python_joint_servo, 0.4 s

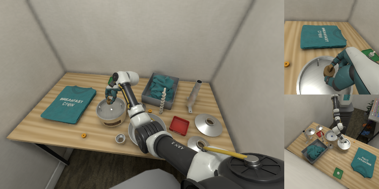R joints 41 -7 68 28 -80 -11, 611 -43 175, -18 39 -90, 91 43 0, 14, tips 15 27 124, 15 66 125, 6 45 62, -10 43 56, -22 41 51. Torso joints 446. Base. Head -23 46. Camera 67 -34 750, 64 -27 -72, -39 -92 0
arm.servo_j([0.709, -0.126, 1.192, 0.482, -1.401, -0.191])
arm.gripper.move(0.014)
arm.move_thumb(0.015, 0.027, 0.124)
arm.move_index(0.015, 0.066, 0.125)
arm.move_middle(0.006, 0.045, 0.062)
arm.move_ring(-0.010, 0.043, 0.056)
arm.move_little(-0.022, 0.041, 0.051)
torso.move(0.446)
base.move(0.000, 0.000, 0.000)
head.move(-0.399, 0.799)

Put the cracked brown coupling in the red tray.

arm.servo_j([0.621, -0.094, 1.365, 0.502, -1.478, -0.156])
arm.gripper.move(0.000)
arm.move_thumb(0.019, 0.060, 0.110)
arm.move_index(0.020, 0.035, 0.111)
arm.move_little(-0.021, 0.041, 0.051)
head.move(-0.397, 0.799)
